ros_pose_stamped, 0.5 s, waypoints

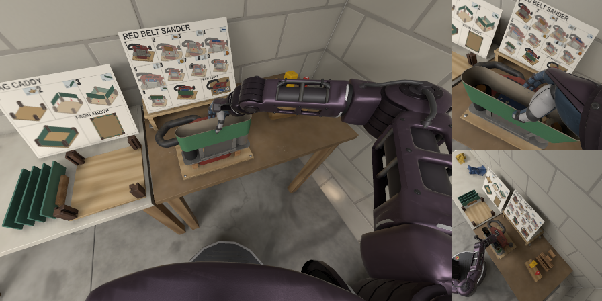R 508 53 225, -12 32 -94, 93 37 0, 48, tips 13 7 105, 20 68 106, 5 68 106, -9 36 48, -18 35 43. Base. Head 2 56. Camera 123 1 633, 56 2 -83, 4 -100 0
pose: {position: {x: 0.5081, y: 0.0532, z: 0.2254}, orientation: {x: -0.553, y: -0.815, z: -0.100, w: 0.143}}
gripper: {position: 0.0484}
thumb: {thumb_x: 0.0129, thumb_y: 0.0075, thumb_z: 0.1047}
index: {index_x: 0.0201, index_y: 0.0684, index_z: 0.1055}
middle: {middle_x: 0.0050, middle_y: 0.0684, middle_z: 0.1059}
ring: {ring_x: -0.0086, ring_y: 0.0357, ring_z: 0.0477}
little: {little_x: -0.0180, little_y: 0.0351, little_z: 0.0432}
base: {forward: 0.0000, left: 0.0000, turn_left: 0.000}
head: {pan: 0.039, tilt: 0.971}

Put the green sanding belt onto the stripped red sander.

pose: {position: {x: 0.5081, y: 0.0532, z: 0.1854}, orientation: {x: -0.553, y: -0.814, z: -0.100, w: 0.143}}
gripper: {position: 0.0321}
thumb: {thumb_x: 0.0139, thumb_y: 0.0265, thumb_z: 0.1024}
index: {index_x: 0.0192, index_y: 0.0585, index_z: 0.1044}
middle: {middle_x: 0.0050, middle_y: 0.0584, middle_z: 0.1029}
ring: {ring_x: -0.0082, ring_y: 0.0354, ring_z: 0.0476}
little: {little_x: -0.0182, little_y: 0.0353, little_z: 0.0430}
base: {forward: 0.0000, left: 0.0001, turn_left: 0.000}
